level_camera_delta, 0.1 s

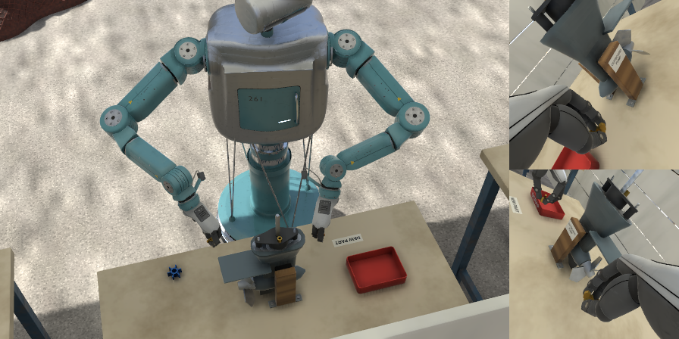R -185 1536 1067, 0 100 0, 68 0 -73, 5, tips 15 36 124, 24 55 125, 6 58 125. L 144 1578 1105, 0 100 0, 22 0 97, 5, tips 14 -34 124, 24 -53 125, 6 -56 126. Base. Camera 1711, -3 75 66, 100 4 0

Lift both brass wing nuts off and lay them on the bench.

R493554505500502500495t501514495i499493498m500493497 L499554514500500500495t501487496i498507498m500508496 B500500500
